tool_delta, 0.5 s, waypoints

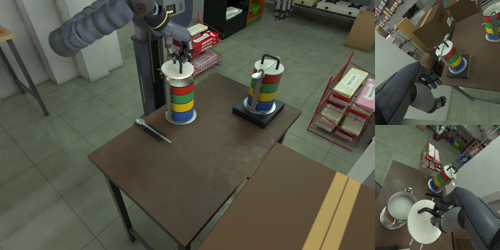R -33 409 760, 0 100 0, 91 0 41, 4, tips 15 37 124, 22 56 126, 5 56 125, -13 57 121, -28 59 110. L 394 410 1133, -1 100 -9, 8 9 99, 26, tips 15 -26 124, 21 -68 126, 4 -67 125, -12 -68 122, -28 -70 109. Camera 734, 0 69 73, 100 0 0

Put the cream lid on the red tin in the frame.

R565531495500500459496t500502499i500498499m500499500r500500500l500501500 L500500500500500500499t500500500i500500500m500501500r500500500l500500500
